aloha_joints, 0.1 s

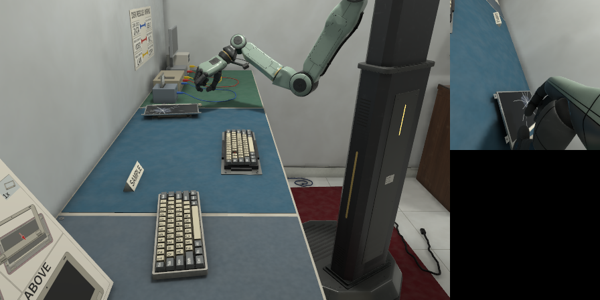R joints -27 19 100 39 -85 -71, 535 391 93, 30 24 -93, -21 96 18, 10, tips 22 35 129, 24 77 131, 8 53 89, -13 49 79. Torso joints 660. Base. Camera -861 1119 505, 78 -47 -41, -52 -86 0
[-0.473, 0.332, 1.753, 0.689, -1.489, -1.238, 0.09, 0.022, 0.035, 0.129, 0.024, 0.077, 0.131, 0.008, 0.053, 0.089, -0.013, 0.049, 0.079, 0.660, 0.000, 0.000, 0.000]

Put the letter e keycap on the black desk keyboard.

[-0.408, 0.439, 1.585, 0.705, -1.552, -1.383, 0.09, 0.022, 0.035, 0.129, 0.023, 0.077, 0.131, 0.008, 0.053, 0.089, -0.013, 0.049, 0.079, 0.660, 0.000, 0.000, 0.000]
